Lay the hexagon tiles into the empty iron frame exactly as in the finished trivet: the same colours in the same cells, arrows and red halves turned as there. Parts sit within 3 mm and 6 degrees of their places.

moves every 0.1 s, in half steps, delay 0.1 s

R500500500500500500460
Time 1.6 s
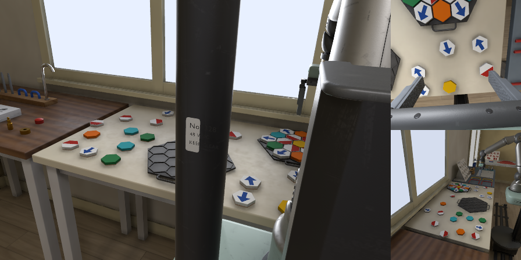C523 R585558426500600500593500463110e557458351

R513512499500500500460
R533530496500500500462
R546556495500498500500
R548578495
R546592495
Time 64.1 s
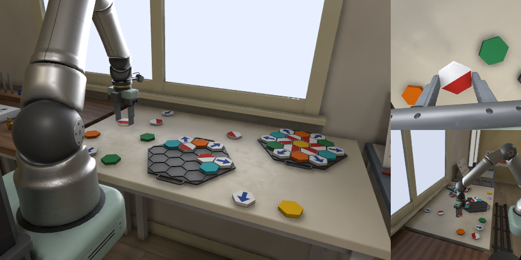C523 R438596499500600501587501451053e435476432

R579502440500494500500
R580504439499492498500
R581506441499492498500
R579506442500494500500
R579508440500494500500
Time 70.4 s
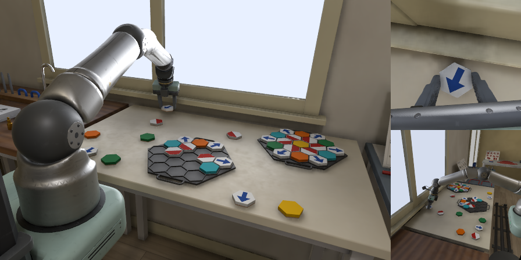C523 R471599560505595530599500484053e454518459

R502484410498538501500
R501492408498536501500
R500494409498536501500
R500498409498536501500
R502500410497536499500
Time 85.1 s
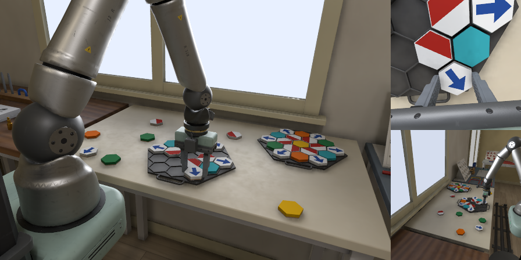C523 R503606430500600500593500463054e468467406

hold
hold
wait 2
R505470496500488500500
R516444491500478500500
R547450473500472500500
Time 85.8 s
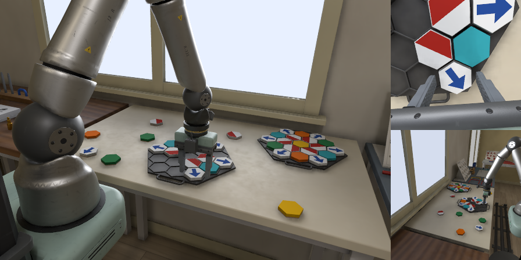C523 R503604430500600500594500467068e467466404

R578470458498470501500
R595484448499468503500
R596492445500468500500
R596500445500468500500
R594506446500468500500e554524483
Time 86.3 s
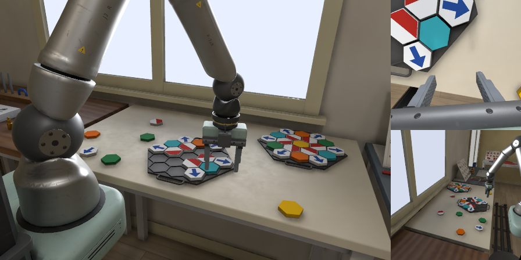C523 R523596418500600500600500495068e474465394

R596510445500470500500
R594510446499470498500
R594514446501468497500
R591516449502468499500
R579516457500474500500
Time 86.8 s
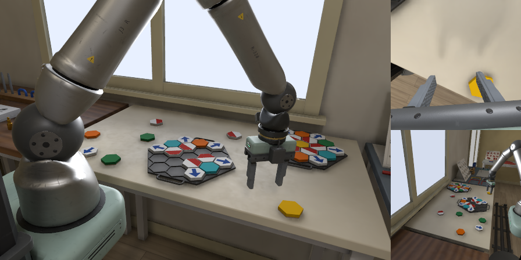C523 R549599403500600500597500525068e490474388

R558516468499482498500
R530510483499490498500
R510502493
hold
hold
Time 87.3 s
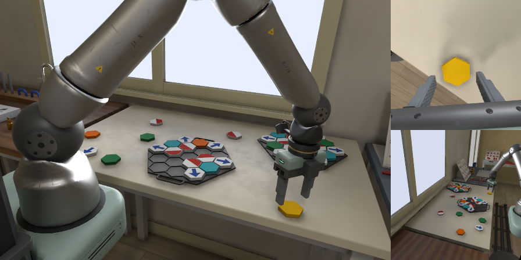C523 R563602396500600500592500539068e499480383

R501524502
R502544499
R502538499
R500520500
R498508501
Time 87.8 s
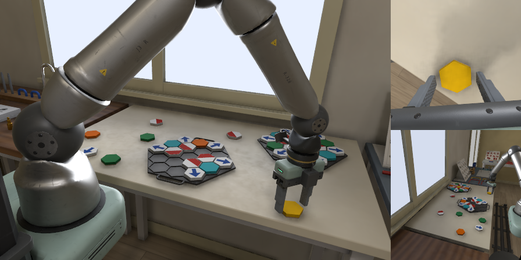C523 R563608396500600500592500539068e502483384

hold
hold
R500500500500498500477
hold
R500500500500500500500
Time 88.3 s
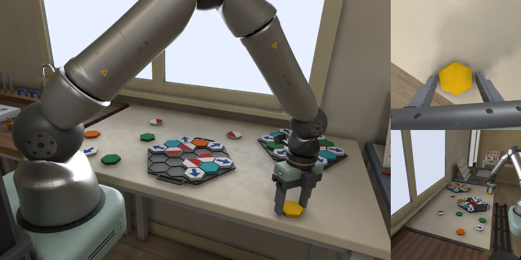C523 R563609396500600500592500540053e503484384

hold
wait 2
R495470504500494500500
R488444512500488500500
R463446536500490500500
R441464560500492500500
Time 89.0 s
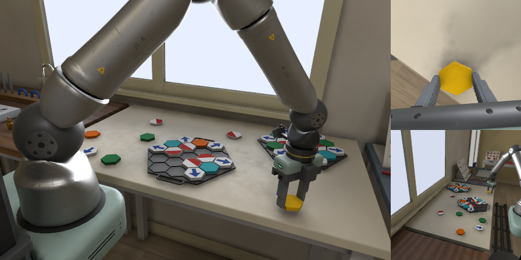C523 R562603397500600500590500544053e499480383

R426476571500492500500
R424484572500492500500
R425492574500494500500
R423496575501494502500
R423498575501492502500
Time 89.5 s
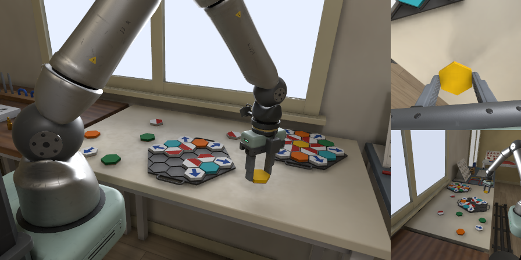C523 R543597416501600500587499550053e486472390

R424498572500492500500
R423502575500492500500
R423504575500494500500
R424506572500494500500
R425506574500492500500
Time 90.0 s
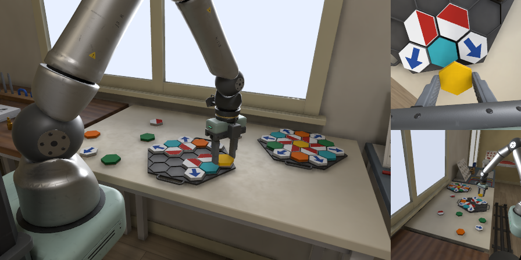C523 R521597436500600500583500556053e477469399

R425510574501492502500
R426512571501492502500
R437512560500494500500
R452512545500496500500
R475508524
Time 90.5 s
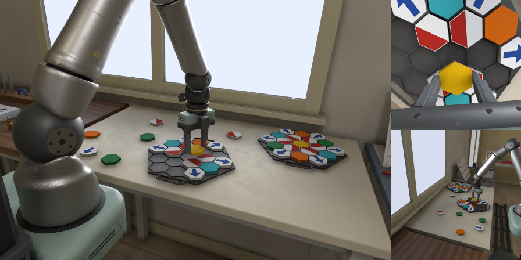C523 R502600455500600500579500561053e470470409

R494502507
hold
R500500500
R500504500
R500518500500498500500
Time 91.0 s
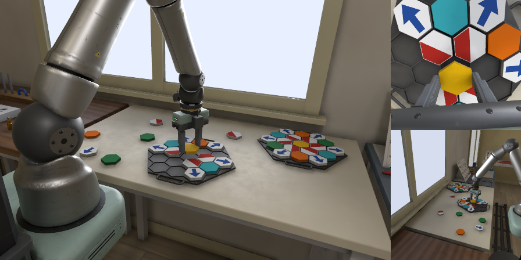C523 R498601459500600500578500562053e469470412

R501530502
R501528502
R500516500500500500515
R500506500
hold
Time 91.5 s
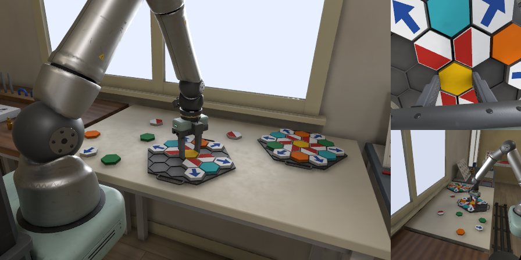C523 R498607459500600500578500563053e472473415

hold
hold
hold
R495470498500510500500
R482444499500522500500
R450448504500522500500
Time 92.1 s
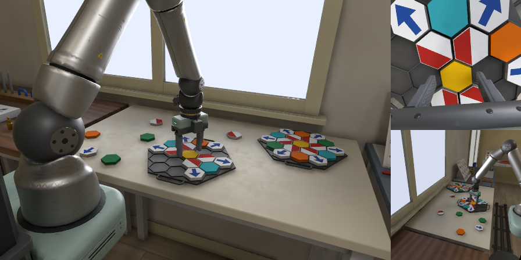C523 R498602459500600500581500558068e470472414

R418468507500516500500
R405480506500514500500
R400488506500516500500
R401496508500516500500
R398500507498514501500
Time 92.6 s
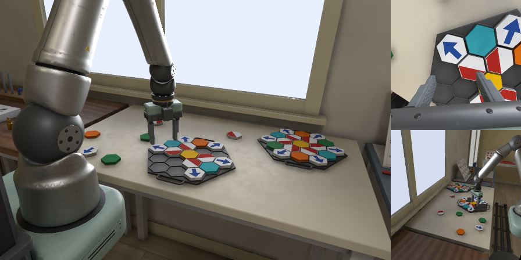C523 R474595460500600500590500544068e456465409

R398502505498514501500
R398504507500516500500
R400506506501516502500
R401506508501514502500
R400510506500514500500e449502513
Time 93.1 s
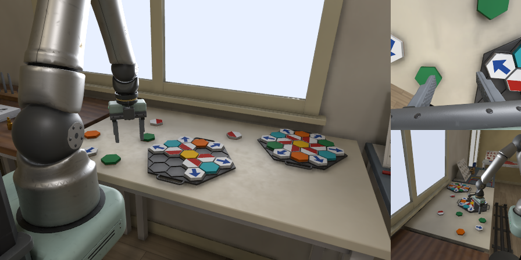C523 R446596462500600500595500530068e443463411

R400512506500514500500
R400514506500516500500
R405516506501516502500
R417516505501512502500
R439514505500508500500
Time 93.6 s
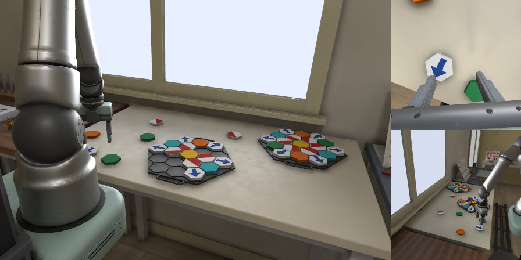C523 R419600464500600500599500517068e429465415

R467508504500504500500
hold
hold
hold
R500524500
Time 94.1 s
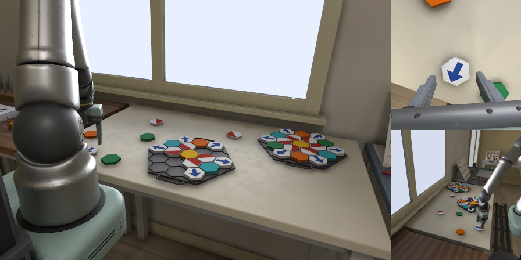C523 R413601465500600500599500514068e425467417

R500546500
R500540500
R500518500
R502506499
R501502502
